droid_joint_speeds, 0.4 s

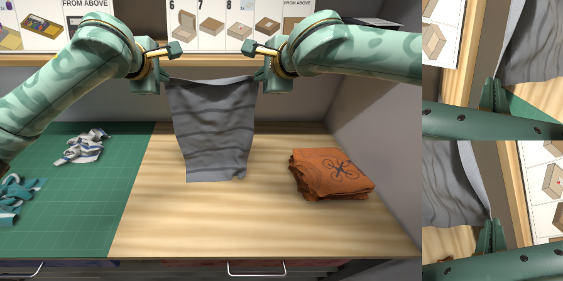R joints 113 40 -95 107 74 -74 5, 624 -128 1165, 80 17 -57, 58 -1 81, 2. L joints 82 33 -55 107 71 -100 -5, 622 127 1163, 80 -18 -57, -58 1 -81, 2. Torso joints 326. Base. Head 0 43. Camera 154 0 1367, 73 0 -68, 0 -100 0

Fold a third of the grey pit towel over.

[0.00, 0.00, 0.00, 0.00, 0.00, 0.00, 0.00, 0.97, 0.00, 0.00, 0.00, 0.00, 0.00, 0.00, 0.00, 0.97, 0.000, 0.000, 0.000, 0.000, 0.00, 0.00]
